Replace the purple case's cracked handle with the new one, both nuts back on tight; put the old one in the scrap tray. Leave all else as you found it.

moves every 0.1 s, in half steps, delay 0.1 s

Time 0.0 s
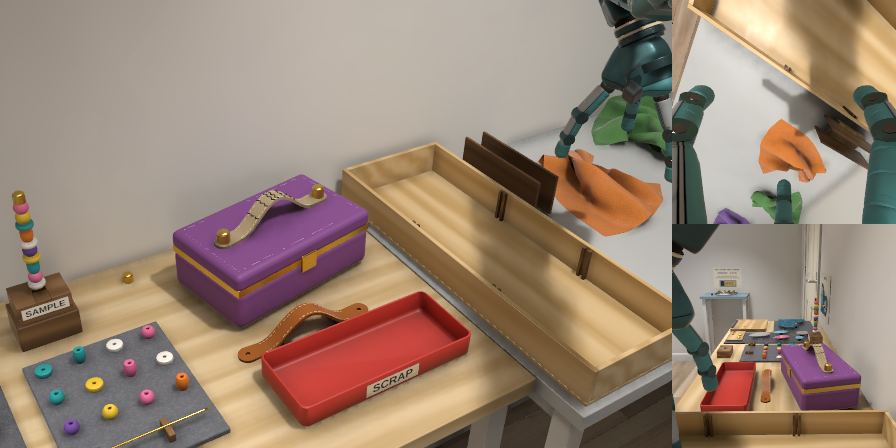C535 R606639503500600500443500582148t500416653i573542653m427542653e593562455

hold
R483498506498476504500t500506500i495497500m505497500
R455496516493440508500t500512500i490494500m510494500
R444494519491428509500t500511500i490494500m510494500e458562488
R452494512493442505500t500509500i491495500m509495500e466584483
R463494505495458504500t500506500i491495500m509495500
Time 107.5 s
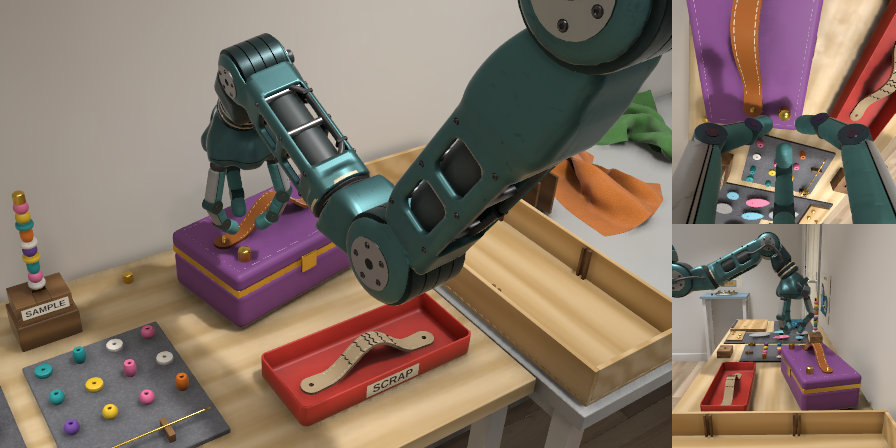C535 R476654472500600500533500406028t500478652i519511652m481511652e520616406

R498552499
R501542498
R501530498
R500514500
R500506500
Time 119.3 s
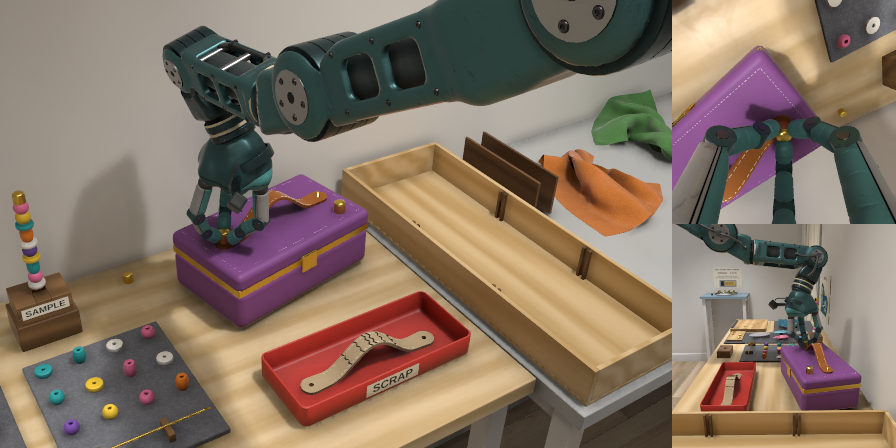C535 R468662480485598512422481559011t500486651i512507650m487507651e501583433

R497500501499626502500
R497500501499626502500
R498500504499626502500
R498500504501626503500
R498500504501626503500i481489487m520487486
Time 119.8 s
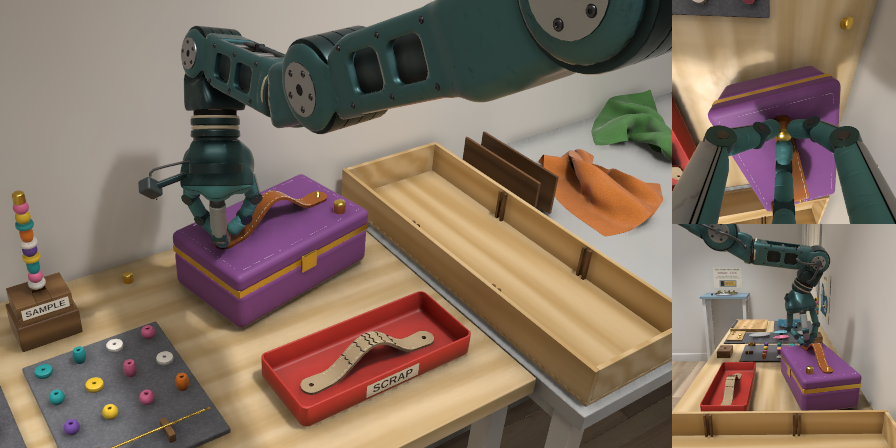C535 R468662480502598519507481598011t500486651i512507651m488507651e504586433

R500500504501626503500
R500500504501624503500
R500500504501624503500
R503500504501626503500
R503500504502626501500
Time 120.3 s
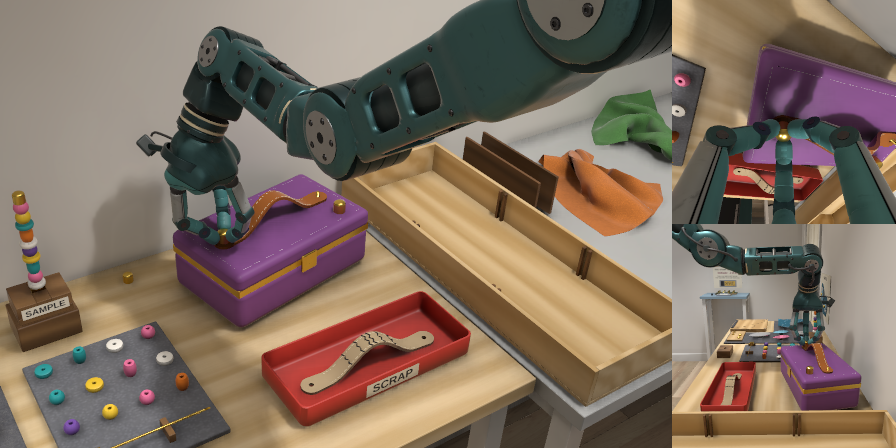C535 R468662481519598505594480527011t500486651i512507650m488507651e510598427

R503500504502626501500
R501498503502598501500
R501498503504550502500
Rm520487486
R499500502502502501500t500515492i484490490m517488488
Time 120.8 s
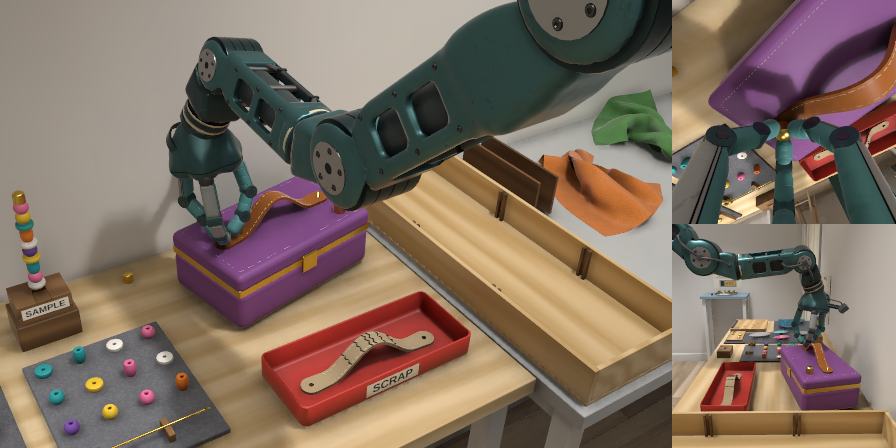C535 R468662481517598490586480453011t500486651i511507650m488507651e510601423

Rt500512494i488493493m513490492
Rm514490492
Rm514490491
Rm514490491
R500500500t500509496i491494495m511492494
R500498500500496500500t500503498i497498498m504497498
R500498500500484500500t500499500i501500500m499500500
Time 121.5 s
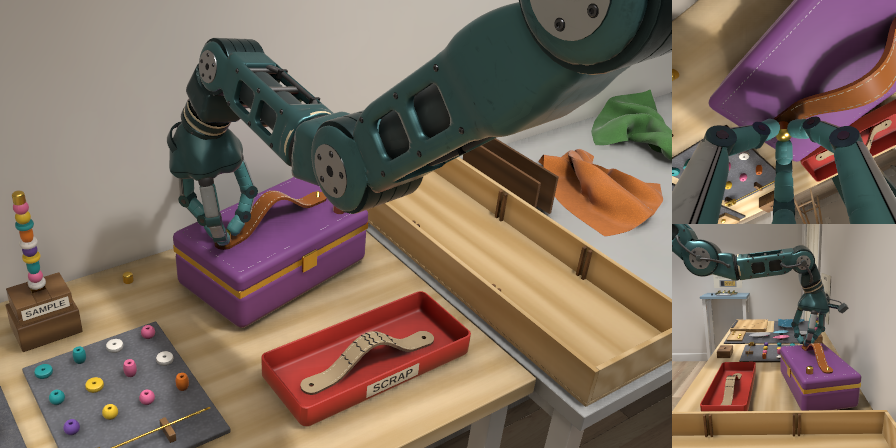C535 R468662481517598491586481453013t500485652i512507651m487508651e511601423

R500498500500444500500t500499500m499501500
R499498497500402500500t500499500i501501500m499501500
R500500496500380500500t500498500i502501500m498501500
R502500496500376500500t500497500i503502500m497502500
R501500498499376502500t500497500m498501500
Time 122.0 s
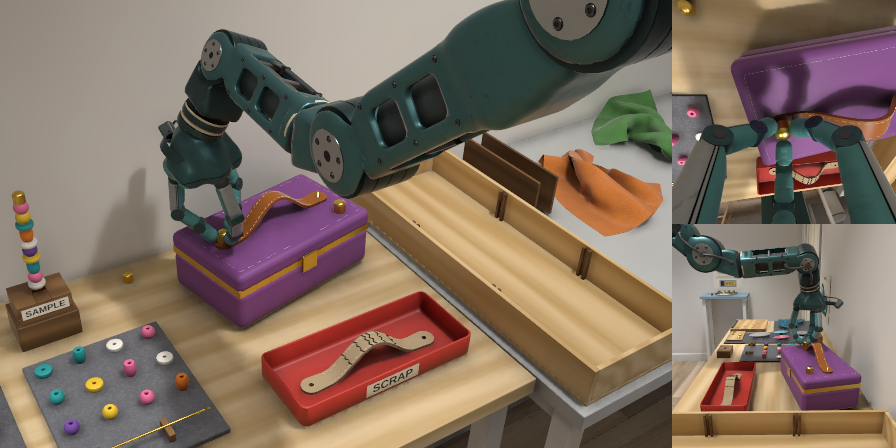C535 R468662481519598504596480520018t500482652i514508651m484509652e510599426

R501500498499376502500
R501500498500376500500t500498500i502501501m499501500
R503500499500374500500i502501501
R502498501500374500500t500498500i503502501m498501500
R500498500500376500500m499501501
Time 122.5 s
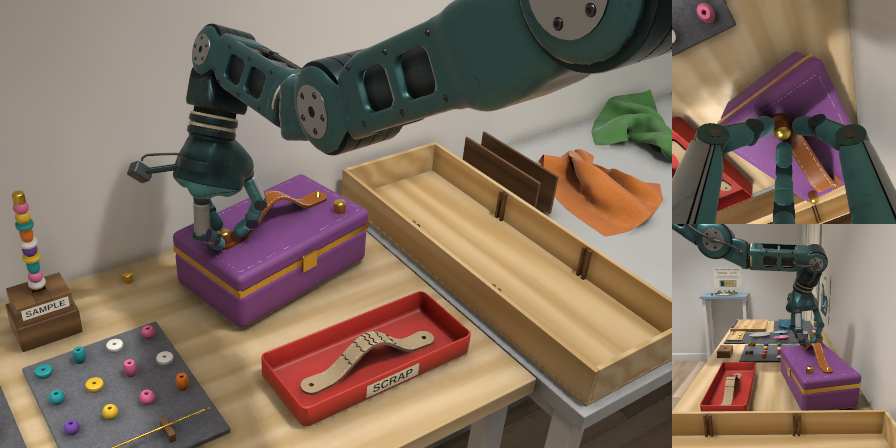C535 R469662481503598519514480597025t500479652i517510652m482510652e505588433

R500498500500376500500
R503500499498376499500
R503500499498376499500
R500498500500376500500
R499498502500376500500
